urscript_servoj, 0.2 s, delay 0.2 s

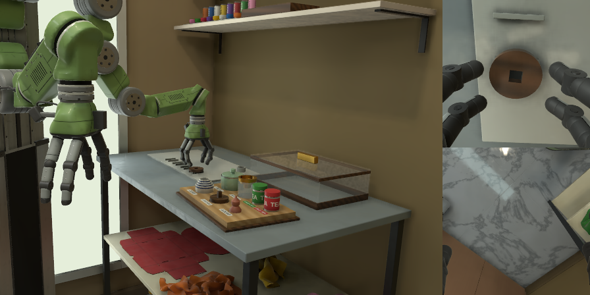R joints 36 -41 73 84 110 159 -16, 323 -372 209, 0 0 -100, 0 100 0, 126, tips 18 -74 147, 18 74 147, -18 74 147, -18 -74 147. L joints 54 -2 26 74 139 121 -52, 317 524 53, 0 0 -100, 72 69 0, 58, tips 19 36 146, 18 -37 146, -18 -36 146, -18 37 146. Torso joints 840. Base. Camera 706 -1048 429, -18 96 -19, 98 19 3
servoj([0.6274, -0.7126, 1.2759, 1.4738, 1.9240, 2.7774, -0.2744]) # right
rq_move(0) # right
set_thumb([0.018, -0.074, 0.147]) # right
set_index([0.018, 0.074, 0.147]) # right
set_middle([-0.018, 0.074, 0.147]) # right
set_ring([-0.018, -0.074, 0.147]) # right
servoj([0.9431, -0.0340, 0.4541, 1.2864, 2.4177, 2.1135, -0.9046]) # left
rq_move(138) # left
set_thumb([0.019, 0.036, 0.146]) # left
set_index([0.018, -0.037, 0.146]) # left
set_middle([-0.018, -0.036, 0.146]) # left
set_ring([-0.018, 0.037, 0.146]) # left
set_torso([0.840])
set_base([0.000, 0.000, 0.0000])

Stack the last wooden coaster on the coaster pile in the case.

servoj([0.9434, -0.0087, 0.3987, 1.2524, 2.4717, 2.0162, -0.8575]) # left
set_thumb([0.019, 0.037, 0.147]) # left
set_middle([-0.018, -0.037, 0.146]) # left
set_base([0.000, 0.000, -0.0005])
